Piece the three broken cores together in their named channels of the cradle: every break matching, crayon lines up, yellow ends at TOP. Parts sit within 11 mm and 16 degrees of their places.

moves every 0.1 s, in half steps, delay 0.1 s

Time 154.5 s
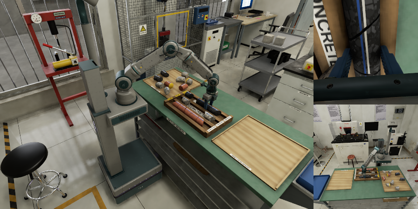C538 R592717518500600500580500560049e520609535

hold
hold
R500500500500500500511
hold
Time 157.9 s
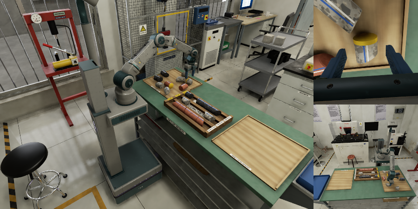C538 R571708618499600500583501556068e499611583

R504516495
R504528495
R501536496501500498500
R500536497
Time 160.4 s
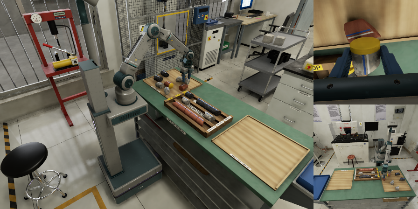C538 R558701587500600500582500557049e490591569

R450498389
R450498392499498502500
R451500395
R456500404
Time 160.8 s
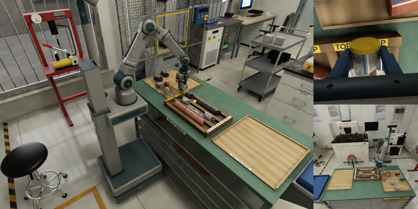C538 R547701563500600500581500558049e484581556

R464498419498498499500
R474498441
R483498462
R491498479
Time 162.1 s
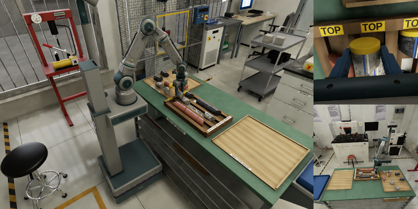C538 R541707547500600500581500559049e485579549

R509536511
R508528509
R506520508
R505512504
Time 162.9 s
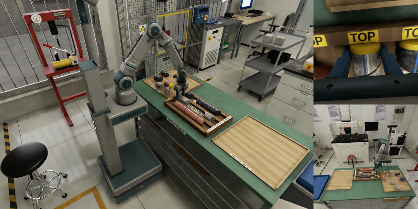C538 R544717550500600500581500559049e493585552

hold
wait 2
R500500500500500500511
hold
hold
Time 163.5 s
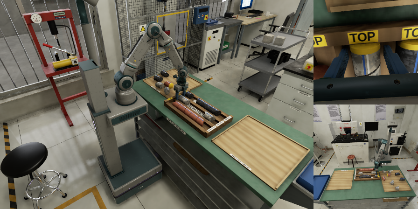C538 R544717550500600500581500559060e493585552

hold
R500496500
R500486500
R495472503500502500500
R488456511500504500500
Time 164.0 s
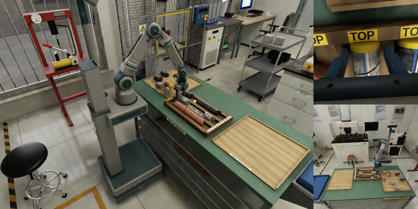C538 R544715550500600500581500559060e492585552

R477452527500510500500
R457466553499518502500
R441482576499526502508
R426496592499532502500
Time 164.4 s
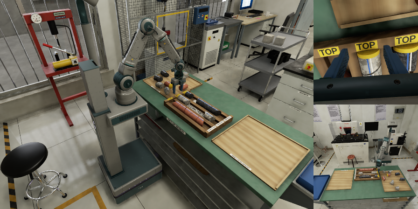C538 R537706559500600500586500550060e482579553

R424506595500534500500
R434508583500530500500
R450508562500524500500
R466506540502516501500
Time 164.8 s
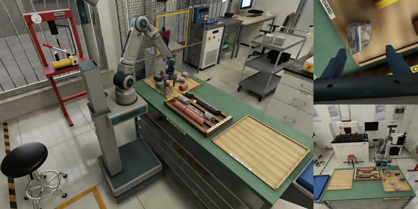C538 R522707578500600499596500529068e471578562

R481504523502508501500
R494500510
hold
R500500500500500500500
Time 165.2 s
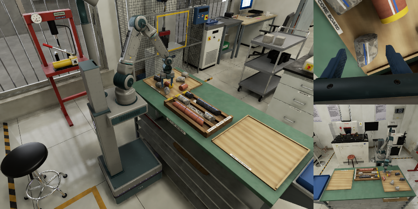C538 R518708582500600500597500523068e468578565

hold
hold
R502506494
R503516490500498500500
R502528491
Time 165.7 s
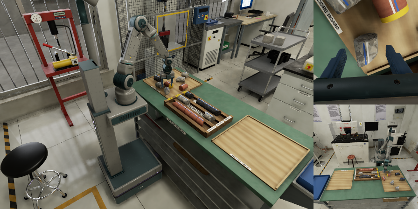C538 R518709581500600500597500523068e468578565

R501536496500498500500
R503534497
R501528498
R498520499
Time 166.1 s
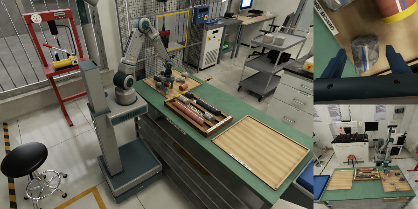C538 R519716580500600500597500525068e473581568

R499512502
hold
hold
hold
R501500498500500500470
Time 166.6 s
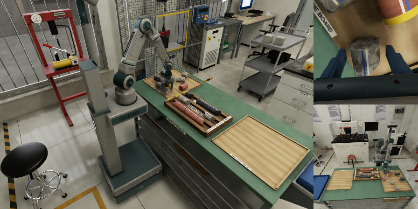C538 R519718580500600500597500525068e475583569

hold
R500500500
hold
R500492500
R500480500
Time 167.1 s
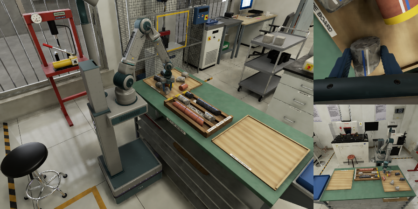C538 R519718580500600500597500525049e476583569

R506458490500498500500
R517434477500496500500
R532430456500494500500
R549442434500490500500
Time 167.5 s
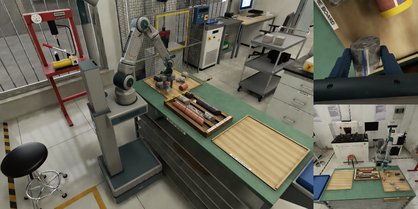C538 R520710578500600500597500526049e471578564

R563462417500488500500
R572482406500488500500
R576494405500486500500
R578498403498486499500
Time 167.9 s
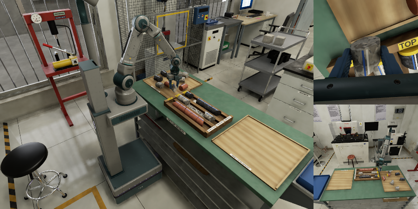C538 R533701561500600500594500534049e474576555

R576498402498486499500
R573498402501486498500
R573498402501486498500
R576498402498486499500
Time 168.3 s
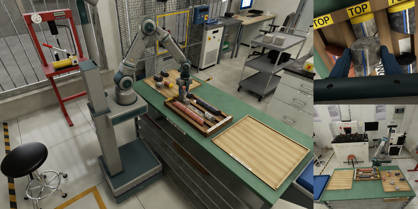C538 R550701540500600500590500544049e487580548

R575498403498486499500
R572498406500486500500
R566498414500488500500
R555500429498490499500
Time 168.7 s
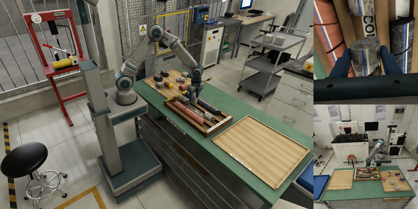C538 R566701519499600500584500554049e499587539

R539498449498492499500
R523498467500494497500
R513498482
R505498494500500500500
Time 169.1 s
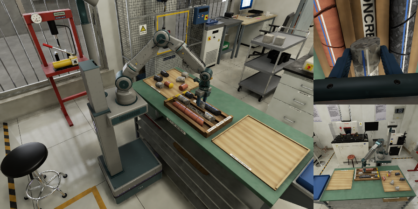C538 R575701507500600500581500559049e506592533

hold
hold
hold
R500506500
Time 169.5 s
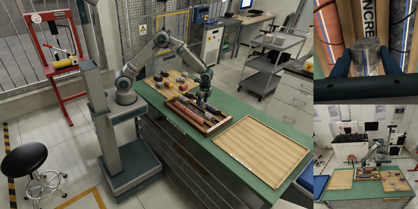C538 R576701506500600500581500559049e507593532

R500516503
R502528501
R501536498
R503540497
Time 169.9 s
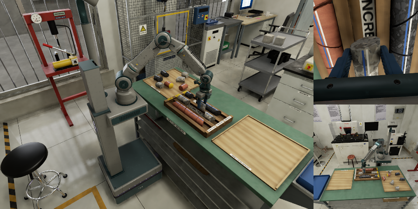C538 R576706506500600500581500559049e508594532

R503540497
R503536497
R503528497498500499500
R500520497
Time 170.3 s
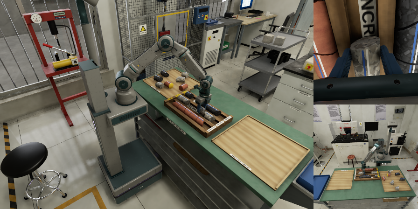C538 R576714505500600500581500559049e512599531

R500512500
R500504500
hold
hold
R500500500500500500511
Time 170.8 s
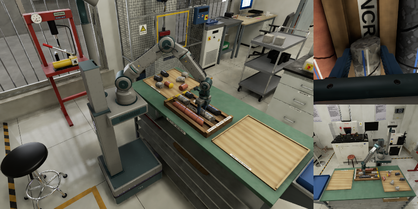C538 R577717505500600500581500559049e514600531

hold
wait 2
R500498500
R499488502
R496474505
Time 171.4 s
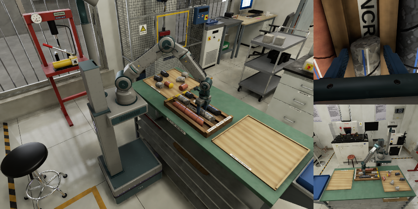C538 R577717505500600500581500559060e514601531

R487458518
R476450537500498500500
R458458564500496500500
R443474588500496500508
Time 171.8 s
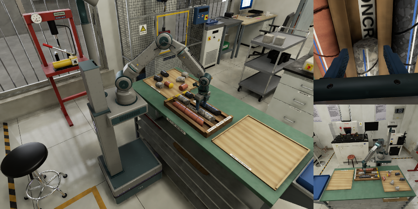C538 R574709509500600500580500559060e508595534

R435488607500496500500
R428496618500494503500
R425500618500494503500
R425502618500496500500
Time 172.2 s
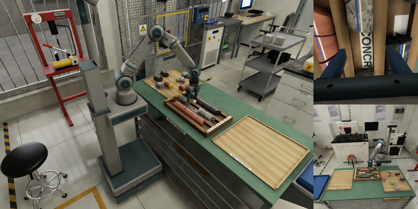C538 R560705531500600500578500562068e496586544

R425502618500496500500
R425502618502494501500
R428502618502494501500
R427502616
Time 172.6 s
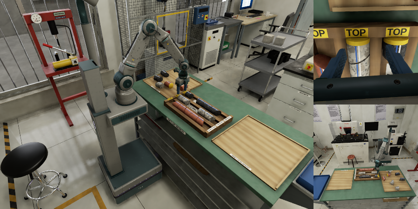C538 R544705557500600500576500565068e484581554

R425500618500496500500
R425502618500494500500
R428502618502494501500
R428502618500496503500
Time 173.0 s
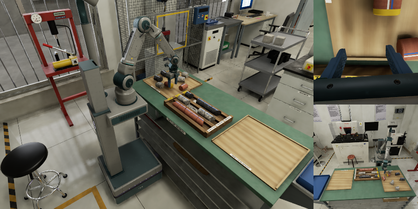C538 R528706583501600500574500568068e474579563

R425502618500496500500
R425502618500494500500
R428502615502494501500
R433504609502496501500
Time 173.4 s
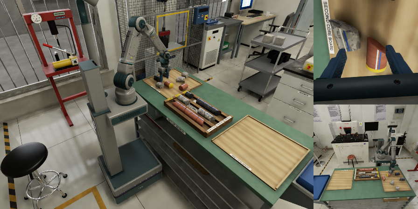C538 R512706609500600500571500570068e465581573

R441502594500496500500
R452502575500496500500
R470500551
R482500530
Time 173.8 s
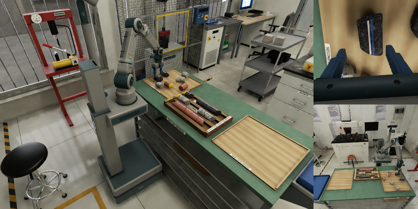C538 R499707630500600499569500573068e458585583

R491500513
hold
hold
hold
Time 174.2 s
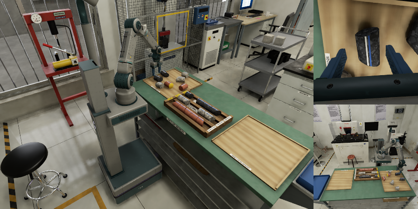C538 R496707634500600500569500573068e456586584

hold
R506500500
R510500498
R511504496
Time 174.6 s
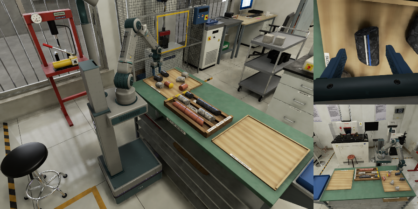C538 R497707634500600500569500573068e457586584

R508508497
R504518498
R502528501
R500532500
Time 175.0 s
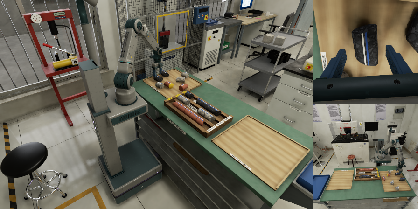C538 R499710633500600500569500573068e458587585

R500532500
R500528500
R500522500
R500514500
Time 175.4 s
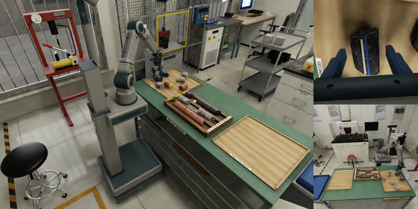C538 R498717634500600500569500573068e460591589

R500508500
hold
hold
hold
R500500500500500500470
